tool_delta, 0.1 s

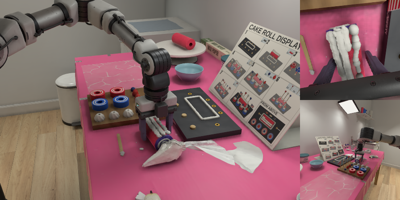R 12 494 744, 0 100 0, 92 0 39, 71. Base. Camera 1280, -1 46 89, 100 1 0

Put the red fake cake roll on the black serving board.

R500500500500500500497 B500500500
